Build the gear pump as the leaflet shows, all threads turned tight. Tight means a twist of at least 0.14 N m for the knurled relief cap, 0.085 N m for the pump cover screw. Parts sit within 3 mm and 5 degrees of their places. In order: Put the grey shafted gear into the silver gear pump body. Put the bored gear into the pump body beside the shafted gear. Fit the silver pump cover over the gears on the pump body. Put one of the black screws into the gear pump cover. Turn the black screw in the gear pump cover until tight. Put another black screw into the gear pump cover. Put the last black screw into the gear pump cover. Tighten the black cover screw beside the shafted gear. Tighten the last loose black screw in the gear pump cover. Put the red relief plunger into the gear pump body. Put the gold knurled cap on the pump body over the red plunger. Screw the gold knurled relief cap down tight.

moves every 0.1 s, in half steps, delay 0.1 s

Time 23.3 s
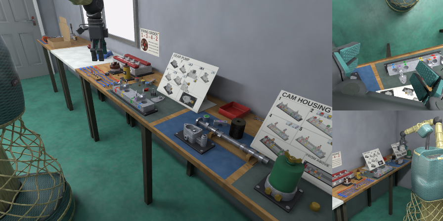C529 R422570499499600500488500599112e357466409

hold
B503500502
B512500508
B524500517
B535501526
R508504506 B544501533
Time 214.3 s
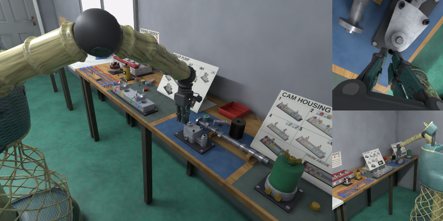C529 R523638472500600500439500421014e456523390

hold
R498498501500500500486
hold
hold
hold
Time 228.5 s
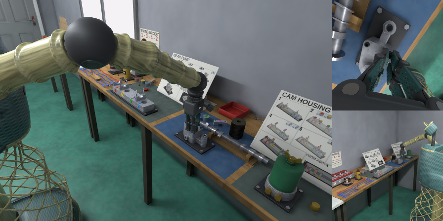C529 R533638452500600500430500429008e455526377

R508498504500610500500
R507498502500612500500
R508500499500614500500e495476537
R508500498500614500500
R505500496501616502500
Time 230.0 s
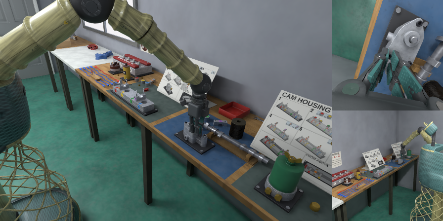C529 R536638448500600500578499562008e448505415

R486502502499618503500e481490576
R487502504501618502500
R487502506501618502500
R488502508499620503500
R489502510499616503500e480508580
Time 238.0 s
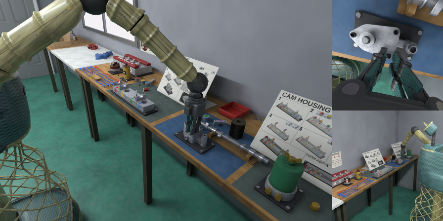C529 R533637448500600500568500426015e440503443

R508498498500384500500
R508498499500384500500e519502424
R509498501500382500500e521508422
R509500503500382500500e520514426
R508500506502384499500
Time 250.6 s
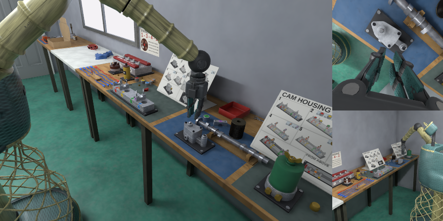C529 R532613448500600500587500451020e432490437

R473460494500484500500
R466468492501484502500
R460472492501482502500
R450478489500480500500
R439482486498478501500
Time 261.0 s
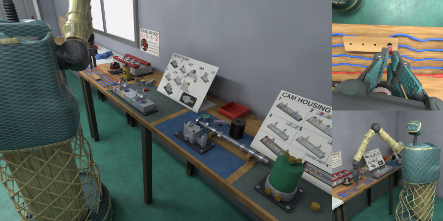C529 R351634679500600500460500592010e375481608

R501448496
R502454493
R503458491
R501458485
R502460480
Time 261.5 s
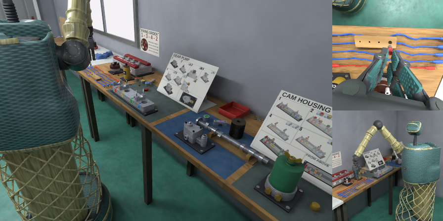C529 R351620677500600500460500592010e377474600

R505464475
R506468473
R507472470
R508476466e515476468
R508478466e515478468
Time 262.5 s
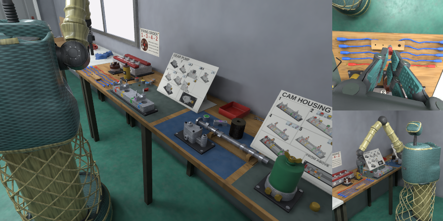C529 R354607664500600500460500592010e382462585

hold
hold
B496500500
B488500500
B480500501
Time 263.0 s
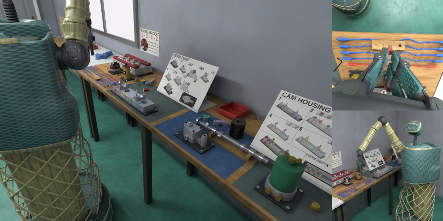C529 R354607663500600500460500592010e382462585

B472500502
B464500503
B457500503
B450500502
B444500502
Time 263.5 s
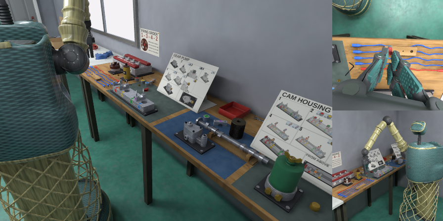C529 R359607645500600500460500592010e386462568

B439500501
B436500501
B433499501
B430499501
B428500499
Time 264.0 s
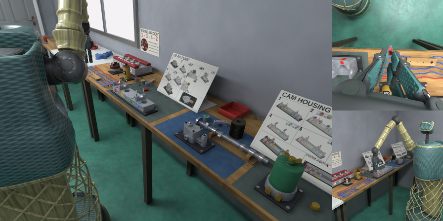C529 R366607612500600500459500591010e394462537

B429500498
B430500500
B432500500
B435500500
B440500500
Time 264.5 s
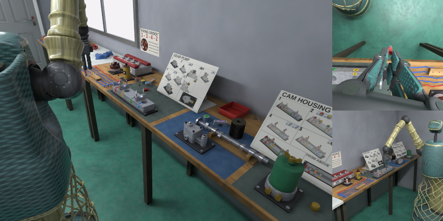C529 R377607575500600500460500592010e404462499

B445500500
B451500500
B457500500
B464500500
B472500500
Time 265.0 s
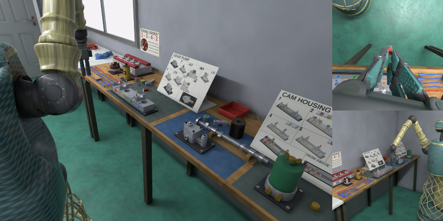C529 R383607548500600500460500592010e411462472

B480500500
B489500500
B496500498
B500500492
B501500483
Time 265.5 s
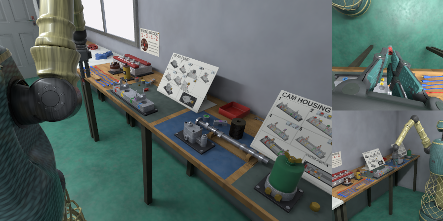C529 R385607541500600500460500592010e413462463

B500500474
R503498497 B500500466
B500500459
R502500499 B501500451
B501500444
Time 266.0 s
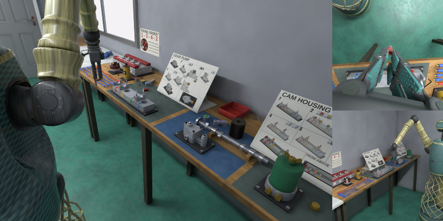C529 R407607538500600500471500596010e423462457

B500500438
B500500432
R501498497 B500500427
B500500423
B500500421
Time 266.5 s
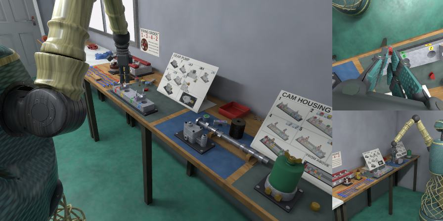C529 R450607523500600500496500600010e444462441

B500500419
B500500418
B500500418
B500500419
B500500421
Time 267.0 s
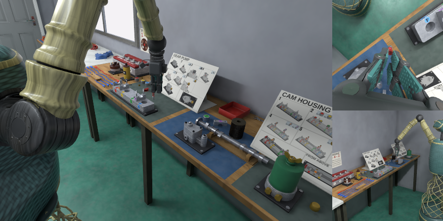C529 R494607490500600500526500596010e465462414

B500500424
B500500429
B500500433
B500500439
B500500445
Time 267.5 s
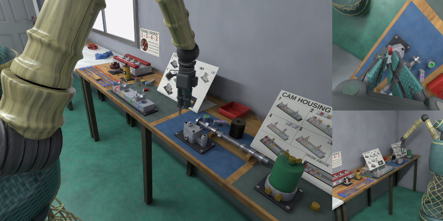C529 R524607451500600500551500586010e475462385

B500500453
R499500503 B501500460
B501500469
R499500504 B500500477
B500500486
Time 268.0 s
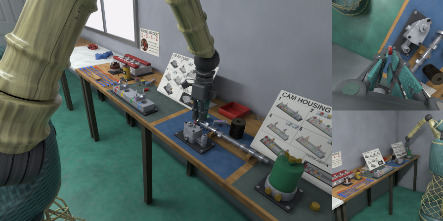C529 R536607426500600500564500577010e478462367

R497498503
hold
R499500503
hold
hold
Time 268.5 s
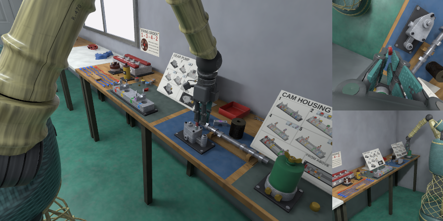C529 R537607424500600500565500576010e477462365

hold
R501500502
R508506510
R516514522500498500500
R530528539500494500500
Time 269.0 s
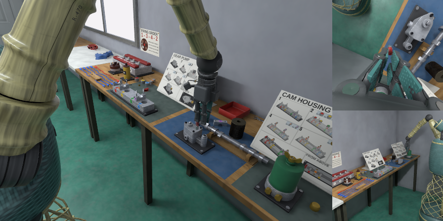C529 R538608425500600500565500576010e478463366

R538538551500492500500
R540538552500494500500
R536534547502494499500
R527530537
R522528529501496497500e526530521
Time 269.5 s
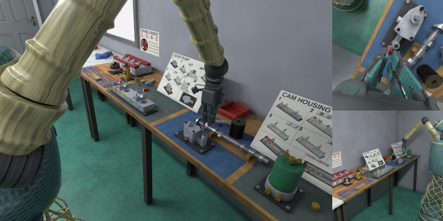C529 R548617438499600500560500580010e488473376

R516526522
R511522515
R505518509
R501518502
hold
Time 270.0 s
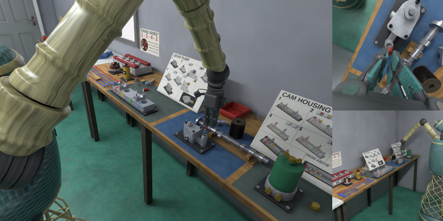C529 R551624442500600500559500581010e493479381

hold
R498498501
hold
hold
R499506498499500503500
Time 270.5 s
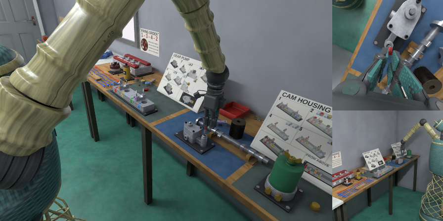C529 R551624442501600500559499581010e493480381

R499510498497500505500
R500512500
R500510500
R500506500
R500506500
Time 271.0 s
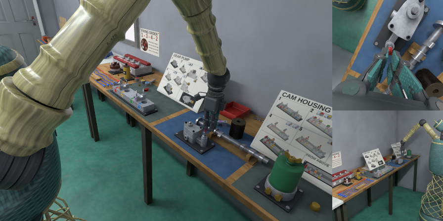C529 R551627442498600499559502581010e495482382

R500512500
R500518500
R498522501
R498526501
R498530501
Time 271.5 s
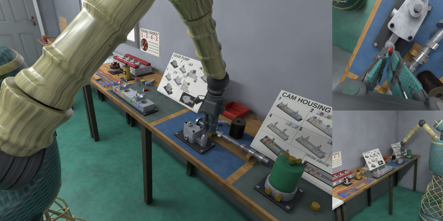C529 R551631442498600499559502581010e496484384

R500532500
R500526500
R500518500
hold
R498502501
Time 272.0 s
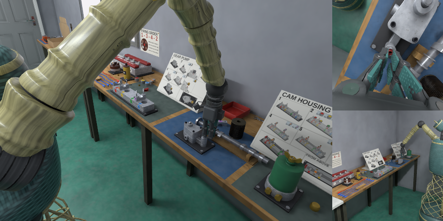C529 R551638442498600499559502581010e499488387

hold
hold
R500498500500498500510
R500500500500500500509
hold
hold
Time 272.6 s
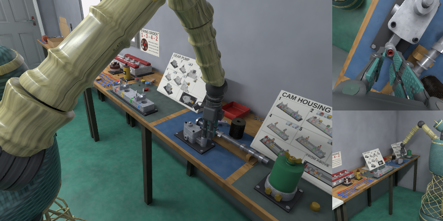C529 R551638442498600499559502581020e499488387

hold
hold
hold
hold
hold
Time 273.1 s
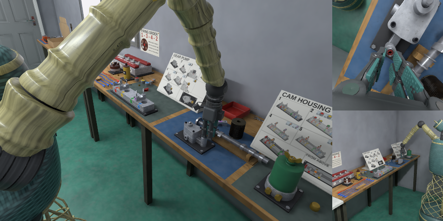C529 R551639442498600499559502581019e499488387

hold
hold
R500484500500498500519
R500468500500496500500e492482484
R499448498500494500500e487472475
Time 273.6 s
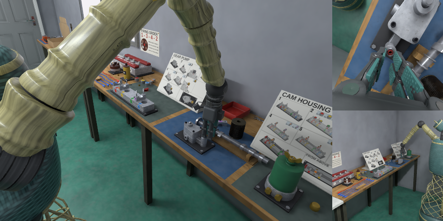C529 R551638442498600499559502581022e498487386

R500438494500492500500e484466470
R502436487500490500500e486466463
R505444477500488500500e491470459
R510456467500488500500e498476454
R513466456498488501500e501480451
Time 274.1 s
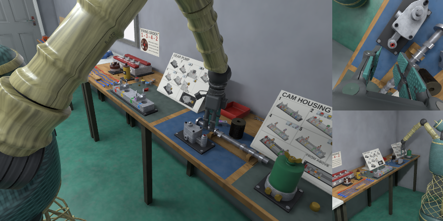C529 R552622439499600499552501586038e495479377

R515476444498486501500e505484446
R519482435500484500500e510484440
R524488425499482498500e515488432
R529492417499480498500e518492427
R536490419500480500500
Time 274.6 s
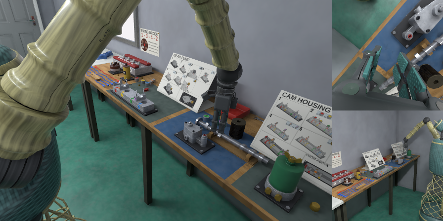C529 R556616423499600499539501592038e497474361

R542484423500480500500
R547480426500482500500
R550474429500480500500
R559466430499478498500e517508425
R567462429497478499500e519512422
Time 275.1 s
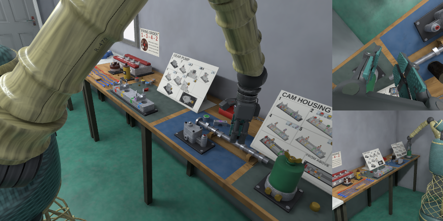C529 R568611402499600500521500598038e502474341

R572462430498478501500
R573466434500478500500
R578468436499478498500
R583470437499476498500
R584474443499476498500e531540452
